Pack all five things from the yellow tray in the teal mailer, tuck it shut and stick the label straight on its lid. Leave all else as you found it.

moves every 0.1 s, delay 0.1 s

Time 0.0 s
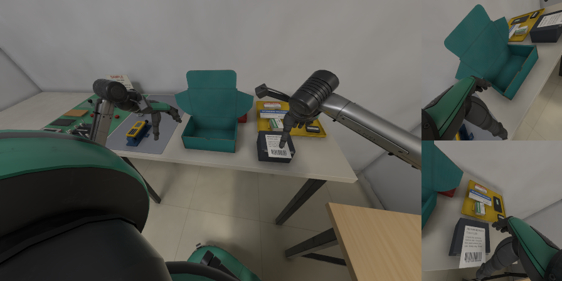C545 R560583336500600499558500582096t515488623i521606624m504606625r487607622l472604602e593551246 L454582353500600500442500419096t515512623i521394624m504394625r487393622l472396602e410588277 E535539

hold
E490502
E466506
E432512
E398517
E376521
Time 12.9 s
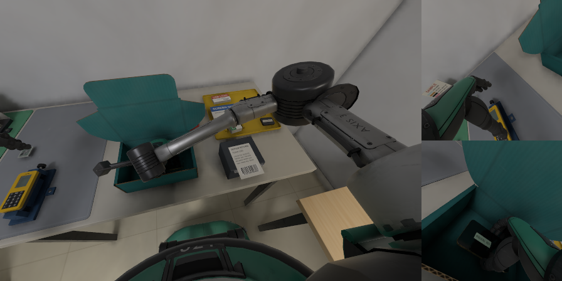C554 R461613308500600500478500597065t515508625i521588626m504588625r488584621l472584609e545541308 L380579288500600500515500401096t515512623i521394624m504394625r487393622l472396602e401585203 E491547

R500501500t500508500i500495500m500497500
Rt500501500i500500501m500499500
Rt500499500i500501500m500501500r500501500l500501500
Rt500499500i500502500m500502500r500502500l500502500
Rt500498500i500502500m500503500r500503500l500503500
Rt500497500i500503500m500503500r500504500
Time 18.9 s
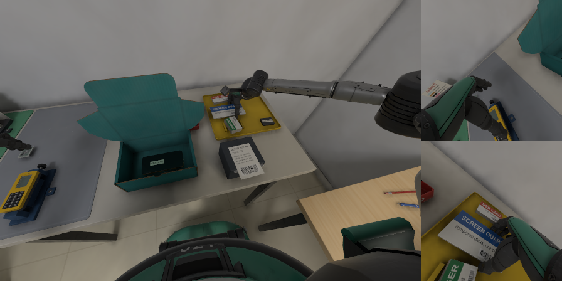C554 R532613378500600500477500597078t515500625i521593626m504592626r488591621l473586610e595537298 L380579288500600500515500401096t515512623i521394624m504394625r487393622l472396602e401585203 E491547

Rt500503500i500496500m500495500r500494500l499501499
Rt500498500m500495500r500500501l499503498
Ri500496500m500501500
Ri500497500r500501500l499507498
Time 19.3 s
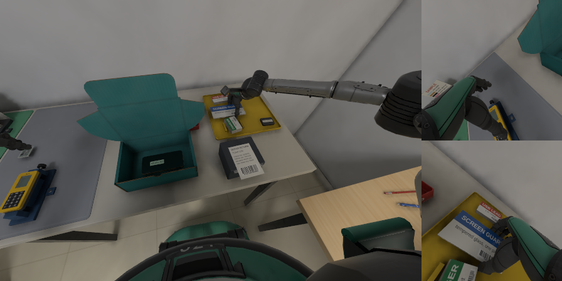C554 R532613378500600500477500597074t515499624i521589626m504588626r487588622l473582611e595537298 L380579288500600500515500401096t515512623i521394624m504394625r487393622l472396602e401585203 E491547

Ri500496500l499508498
Rt500502500i500501500m500499500
Rt500507501i500499500m500497500r500499500
Rt500512501i500497500m500496499
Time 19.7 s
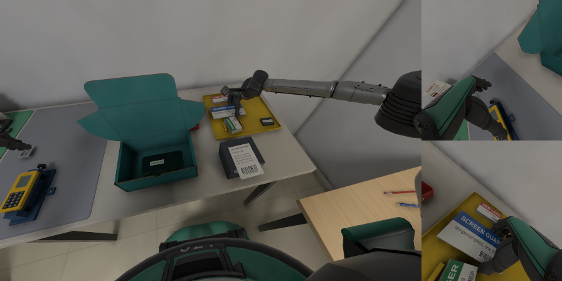C554 R532613378500600500477500597075t515498624i521588626m504589626r487588621l472590609e595537298 L380579288500600500515500401096t515512623i521394624m504394625r487393622l472396602e401585203 E491547

R500498500t500511501i500494500m500496499r500498500
R500492500i500493500
R500483499t500510501m500496500
R500471494r500498500
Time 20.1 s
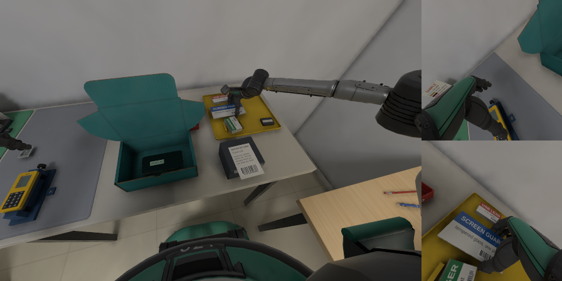C554 R532611378500600500477500597071t515501625i521587626m504587625r487588621l472590609e595536298 L380579288500600500515500401096t515512623i521394624m504394625r487393622l472396602e401585203 E491547

R499464486e512483493
R497469469e518484488
R495479454
R494486444
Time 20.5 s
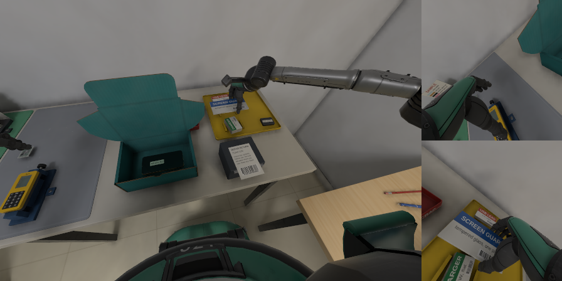C554 R531599370500600500478500597071t515501625i521587626m504587625r487587621l472590609e600531295 L380579288500600500515500401096t515512623i521394624m504394625r487393622l472396602e401585203 E491547

R494486443
R494487442
R493487442
R493488442
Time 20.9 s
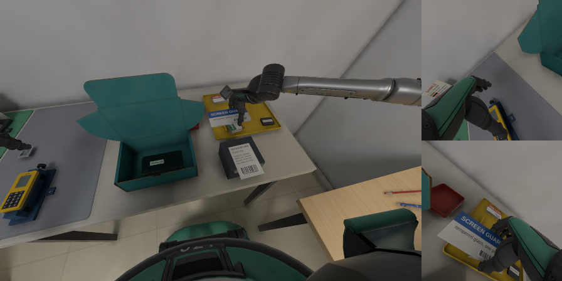C554 R528593347500600501478499597071t515501625i521587626m504587625r487587621l472590609e609529287 L380579288500600500515500401096t515512623i521394624m504394625r487393622l472396602e401585203 E491547

R493488443
R489489447497500499500e502495497
R483491452495500498500e492492509
R473494461494500497500
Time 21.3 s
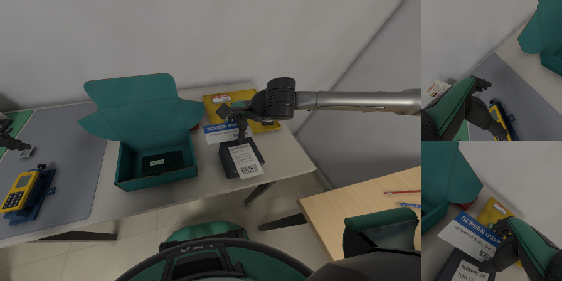C554 R524589326500600499478501597071t515501625i521587626m504587625r487587621l472590609e613529282 L380579288500600500515500401096t515512623i521394624m504394625r487393622l472396602e401585203 E491547

R464497470495499497500
R453499480500499500500
R447501486505500503500
R443503488505500503500
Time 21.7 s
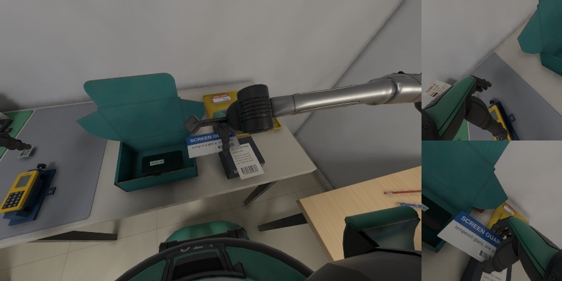C554 R509588314502600496477504597071t515501625i521587626m504587625r487587621l472590609e601526294 L380579288500600500515500401096t515512623i521394624m504394625r487393622l472396602e401585203 E491547

R442503490
R441503491
R442502492
R442502491
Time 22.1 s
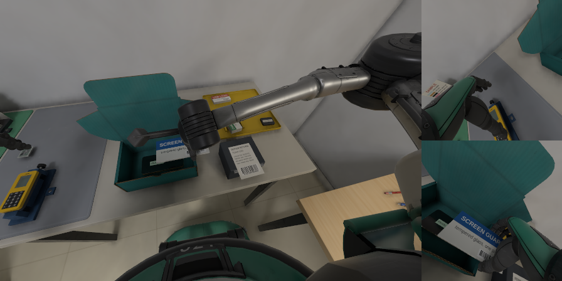C554 R485589311501600500477500597071t515501625i521587626m504587625r487587621l472590609e577528307 L380579288499600500515500401096t515512623i521394624m504394625r487393622l472396602e401585203 E491547

R445502491
R464501494
hold
R500500500
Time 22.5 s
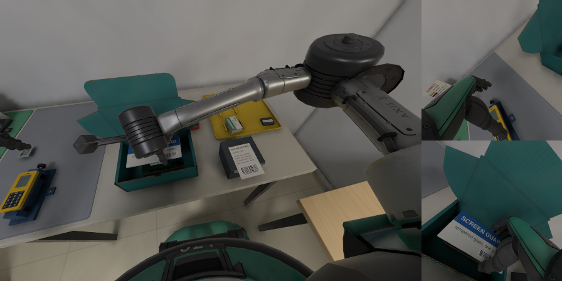C554 R468590308501600500477501597071t515501625i521587626m504587625r487587621l472590609e555530310 L380579288500600500515500401096t515512623i521394624m504394625r487393622l472396602e402585203 E491547

hold
hold
hold
R500518502
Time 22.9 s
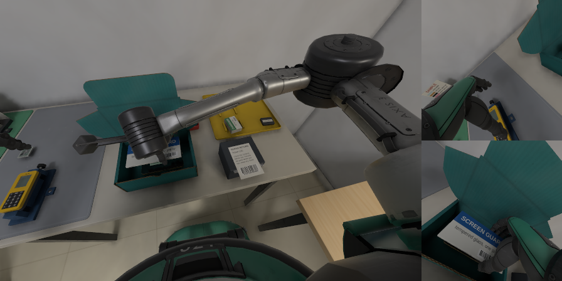C554 R467590308500600500477500597071t515501625i521587626m504587625r487587621l472590609e554530310 L380579288500600500515500401096t515512623i521394624m504394625r487393622l472396602e401585203 E491547

R501537503
R501549503
R501545503
R500535502
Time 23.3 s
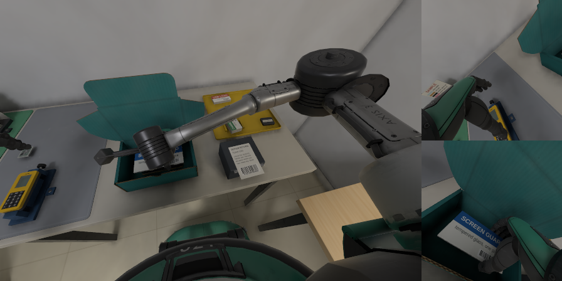C554 R468604310501600500477500597071t515501625i521587626m504587625r487587621l472590609e553535309 L380579288500600500515500401096t515512623i521394624m504394625r487393622l472396602e401585203 E491547

R500522500
R500510499t499510500m501497500
hold
hold
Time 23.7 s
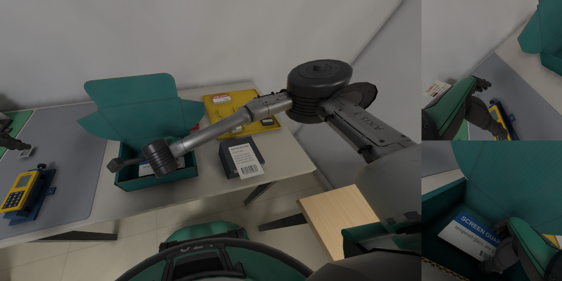C554 R468611310500600501477499597071t515500625i521587626m504587625r487587621l472590609e552540309 L380579288500600500515500401096t515512623i521394624m504394625r487393622l472396602e401585203 E491547

hold
R501503500499500500500
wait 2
Rt500505500i500497500m500499500r500499500
Rt500501500i499500500m499500500r500499500
Rt500499500i500501500m500501500r500501500l500501500
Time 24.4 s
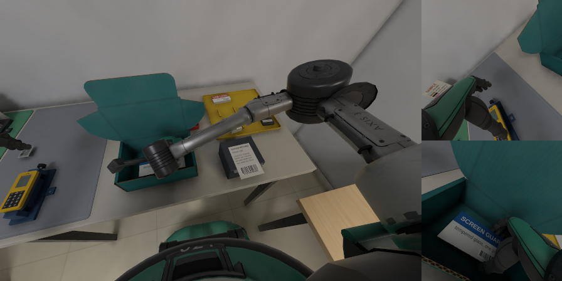C554 R468612310500600501477499597071t515500624i521586626m504587625r487587621l472590609e552540309 L380579288500600500515500401096t515512623i521394624m504394625r487393622l472396602e401585203 E491547

Rt500499500i500502500m500502500r500502500l500502499
Rt500499500i500503500m500503500r500503500l500503499
Rt500498500i500504500m500504501r500504500l500504499
Rt500495500i500510500m500511501r500510500l500507497
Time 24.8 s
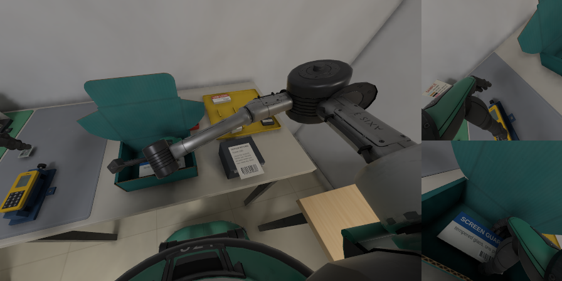C554 R468612310500600501477499597075t515498624i521588625m504588624r487589621l472590609e552540309 L380579288500600500515500401096t515512623i521394624m504394625r487393622l472396602e401585203 E491547

Ri500512500m501512501l500506497
R500501500t500499500i500511499m501508500
Rt500503500i500502499m500501500
Rt500503500i500498500m500498500l499504498
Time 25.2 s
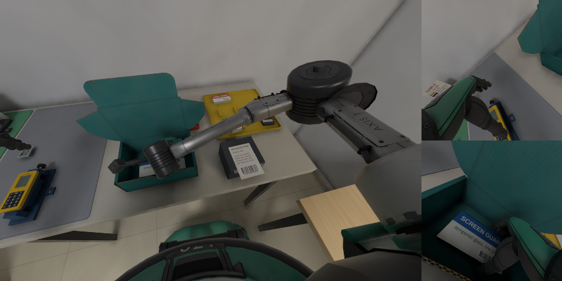C554 R468612310500600500477500597092t515493624i521600625m504600625r487598622l473594607e553540309 L380579288500600500515500401096t515512623i521394624m504394625r487393622l472396602e401585203 E491547

hold
R500492500
R500481500i500499500
R501466500
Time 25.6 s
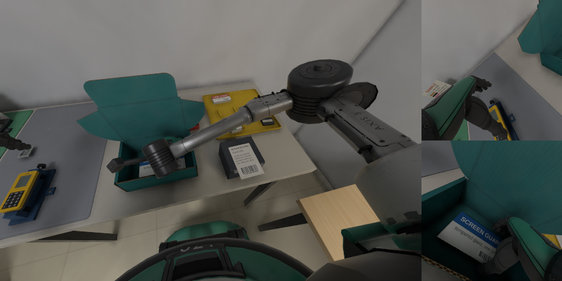C554 R468610310500600500477500597087t515496624i521598625m504598625r487598621l473595607e552540309 L380579288500600500515500401096t515512623i521394624m504394625r487393622l472396602e401585203 E491547

R501454500
R508452501
R519461502
R534475503500499500500
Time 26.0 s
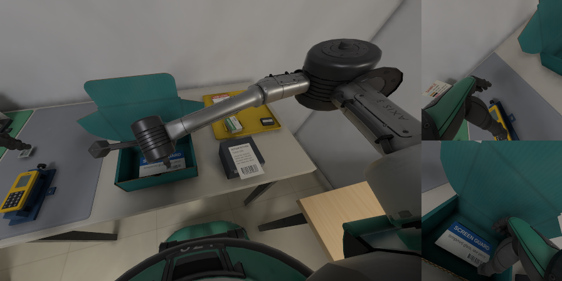C554 R470594310500600500477500597087t515496624i521598625m504598625r487599621l473595607e555532310 L380579288500600500515500401096t515512623i521394624m504394625r487393622l472396602e401585203 E491547

R547487505
R555494506
R558497506500499499500
R556497506
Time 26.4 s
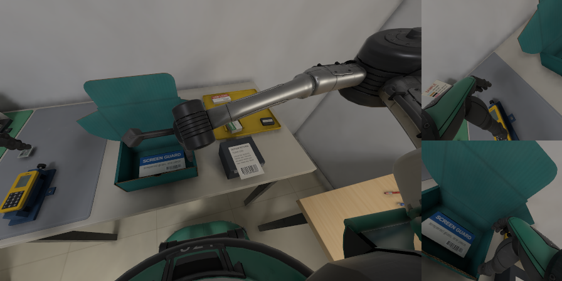C554 R488588312499600500476499597087t515496624i521598625m504598625r487599621l473595607e574527307 L380579288500600500515500401096t515512623i521394624m504394625r487393622l472396602e401585203 E491547

R555497508499499499500
R549498513
R541501520500499500500
R529504529
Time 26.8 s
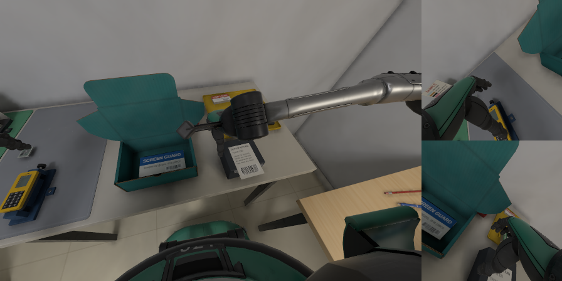C554 R509587316500600500475500597087t515496624i521598625m504598625r487599621l473595607e598526296 L380579288500600500515500401096t515512623i521394624m504394625r487393622l472396602e401585203 E491547

R517506540500499500500
R507508548
R501510553500499500500
R497511555
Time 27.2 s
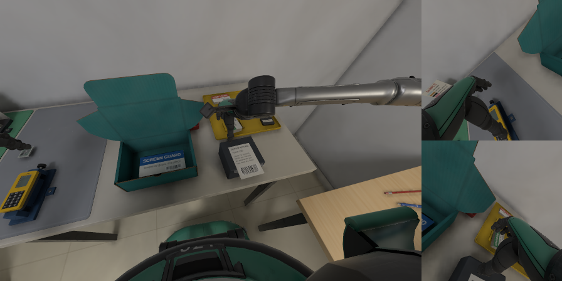C554 R516590332500600500473500596087t515496624i521598625m504598625r487599621l473595607e606528290 L380579288500600500515500401096t515512623i521394624m504394625r487393622l472396602e401585203 E491547

R496510557501499500500e482500515
R496510557501499500500
R496510557501499500500
R496511556
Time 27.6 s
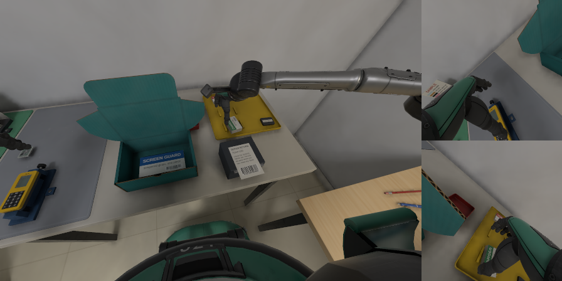C554 R515595355500600500472500596087t515496624i521598625m504598625r487599621l473595607e599528295 L380579288499600500515500401096t515512623i521394624m504394625r487393622l472396602e401585203 E491547

R496511556501499500500
R496511556
R496511556
R495510556500499501500
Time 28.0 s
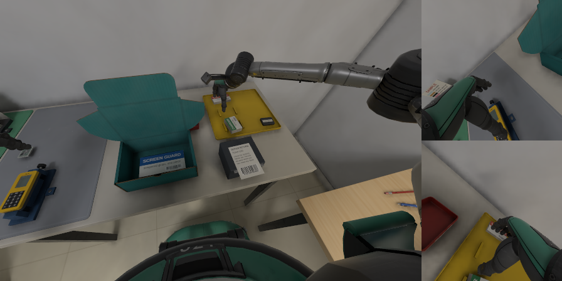C554 R514599377501600500470501596087t515496624i521598625m504598625r487599621l473595607e589531302 L380579288499600500515500401096t515512623i521394624m504394625r487393622l472396602e401585203 E491547

R495511556
R496508545
R497505524
hold
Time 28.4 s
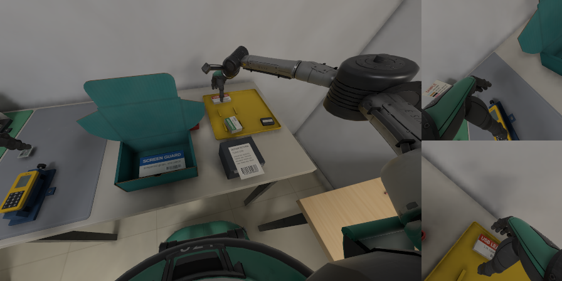C554 R514603396500600499469501595087t515496624i521598625m504598625r487599621l473595607e573536307 L380579288500600500515500401096t515512623i521394624m504394625r487393622l472396602e401585202 E491547

hold
R500499499501500500500
Rt500504500i500496500m500497500r500497500l500496502
R499501500t500510500i500491500m500491500r500491500l500494502
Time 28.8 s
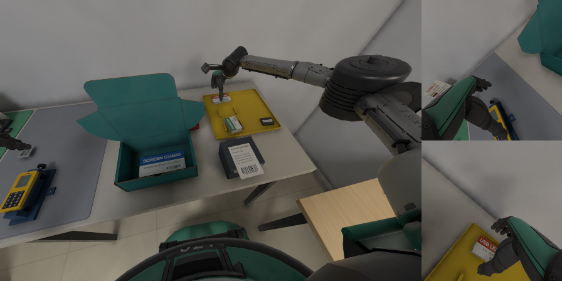C554 R513603397500600500469500595086t515496624i521597625m504598625r487598621l473595607e571537308 L380579288500600500515500401096t515512623i521394624m504394625r487393622l472396602e401585203 E491547

R500503500t500513500i500487500m500488500r500488500
R500504500t500506500i500494500m500488500r500488500l500496501
R500504501t500505500i500494500m500495500r500495500l500496500
R500503501t500501500i500499500m500501500r500497500
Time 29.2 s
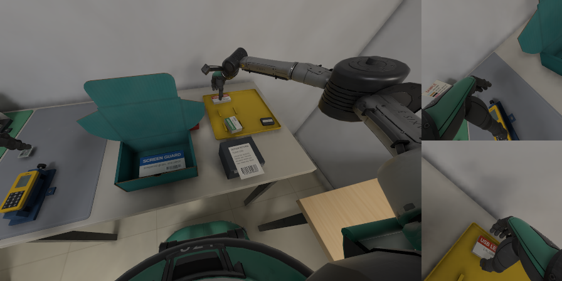C554 R513604397500600500469500595063t515507624i521586625m504585625r487585621l473588609e571537308 L380579288500600500515500401096t515512623i521394624m504394625r487393622l472396602e401585203 E491547

R500504501t500506500i500496500m500501500
R500504500t500502500i500498500m500498500
R500504500t500503500m500498500
R501503501t500499500m500497500
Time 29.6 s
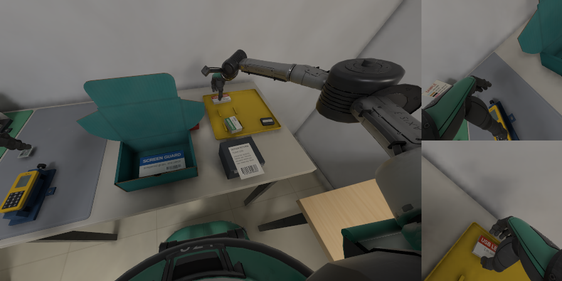C554 R513606398500600500469500595057t515511624i521583625m504585625r487584621l473585609e570538308 L380579288500600500515500401096t515512623i521394624m504394625r487393622l472396602e401585203 E491547

R501504501
R500504500t500499500m500499500
R500505500500501500500
R501511502
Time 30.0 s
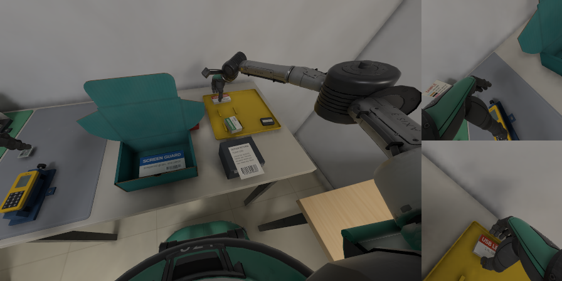C554 R513608398500600500469500595057t515511624i521582625m504583625r487584621l473585609e569539308 L380579288500600500515500401096t515512623i521394624m504394625r487393622l472396602e401585203 E491547

R501517504
R501514503
Ri500501500
R501506500
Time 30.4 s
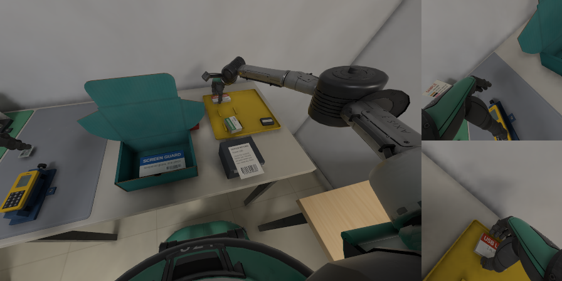C554 R513611399500600501470499595054t515511624i521580625m504580624r487584621l473585609e567541309 L380579288500600500515500401096t515512623i521394624m504394625r487393622l472396602e401585203 E491547

Ri500503500m499504501
Ri500504500
R501499500t500499500i500506501m499507502r500501500l500502500
R501487500i501507501m500508502
R504480501499501500500m500508501r500501500
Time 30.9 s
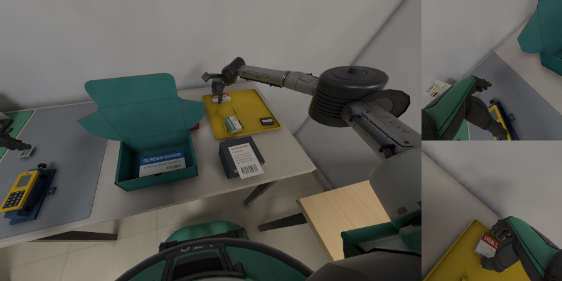C554 R514611399500600501470499595056t515511624i521582625m504581625r487584621l473586609e567541308 L380579288500600500515500401096t515512623i521394624m504394625r487393622l472396602e401585203 E491547

R510480501t500499500i500500499m500502500
R514493500500502500500i500498499m500498499
R513506500m500496499
R508517500i500499500
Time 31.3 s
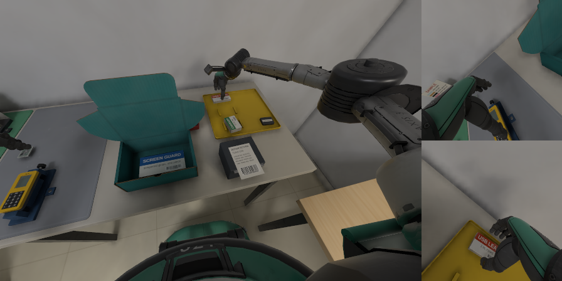C554 R517605399500600501472499596062t515510624i521585625m504587626r487585621l473587609e571538308 L380579288500600500515500401096t515512623i521394624m504394625r487393622l472396602e401585203 E491547

R503521500
R500516500
R500509500
Rm500502501
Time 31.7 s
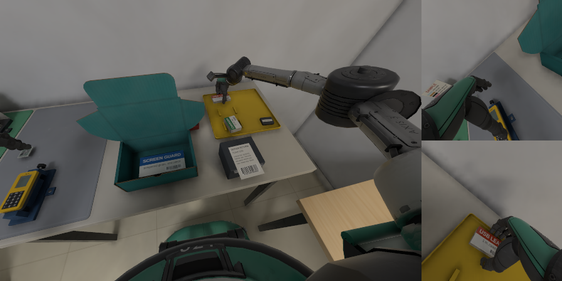C554 R519612399500600500472500596059t515509624i521584625m504583625r487585621l473587609e571541307 L380579288500600500515500401096t515512623i521394624m504394625r487393622l472396602e401585203 E491547

hold
Rm500503501
Rt500503500i500497500m500499501r500497500l500497500
Rt500505500i500495500m500496501r500495500l500494500
Rt500505500i500495500m500496500r500495500
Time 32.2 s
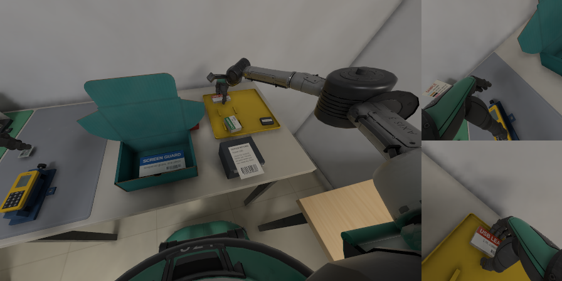C554 R519612400500600501472499596058t515510624i521584625m504582625r487584621l473586609e570541308 L380579288500600500515500401096t515512623i521394624m504394625r487393622l472396602e401585203 E491547

Rt500505500i500495500m500495500r500495500l500495500
Rt500504500i500495500m500495500r500495500l500495500
Rt500504500i500495500m500495500r500495500l500495500
Rt500499500i500495500m500501500r500495500l500495500
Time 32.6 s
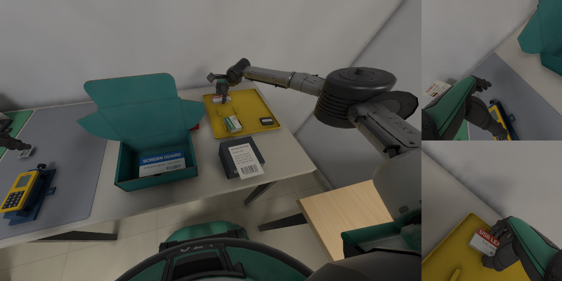C554 R519613399500600500472500596047t515515624i521577625m504576625r487577621l473579609e570541307 L380579288500600500515500401096t515512623i521394624m504394625r487393622l472396602e401585203 E491547

Rt500502500i499500500m500499500r500494500l500495500
Rt500507500i500499500r500496500
Rt501512498i500497499m500497499r500499500
R500499500t501513498i500495499m500497499r500498500
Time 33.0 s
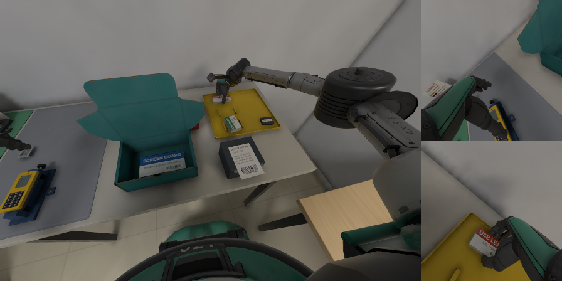C554 R519613399500600500472500596046t515514625i521575625m504575625r487572622l473573609e570541307 L380579288500600500515500401096t515512623i521394624m504394625r487393622l472396602e401585203 E491547

R500493500t500513498i500493499m500495499
R500484499t499511499r501497499l500499500
R500472495r501496499
R500465487
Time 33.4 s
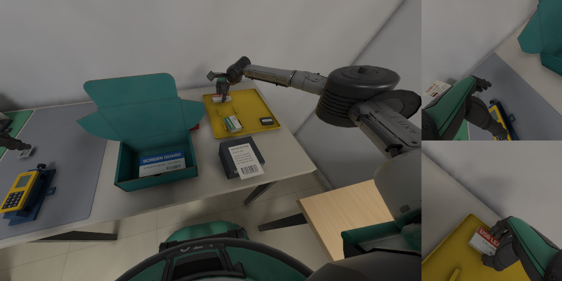C554 R519610399500600500472500596043t516516624i521575625m504574625r487573622l473572609e571540307 L380579288500600500515500401096t515512623i521394624m504394625r487393622l472396602e401585203 E491547

R500469471
R500480456499501500500e536479489
R500488446
R499489443
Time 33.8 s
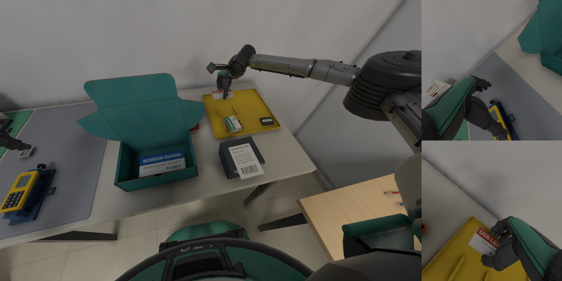C554 R518599389500600501473499596043t516515625i521574625m504573625r488572622l473571609e582533305 L380579288500600500515500401096t515512623i521394624m504394625r487393622l472396602e401585203 E491547

R499491442
R498490443
R499491443499501499500
R499490443
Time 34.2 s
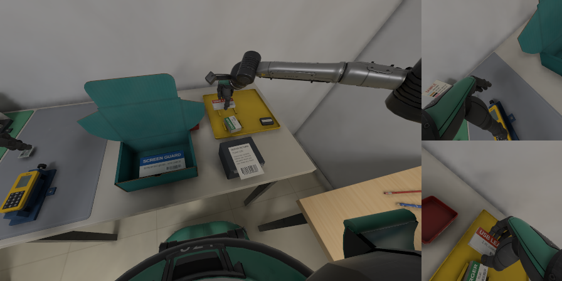C554 R518595367500600501473499596043t516515625i521574625m504573625r488572622l473571609e595529298 L380579288500600500515500401096t515512623i521394624m504394625r487393622l472396602e401585203 E491547

R499490443
R498490443499500500500
R498490444
R497491445499501500500e509495492
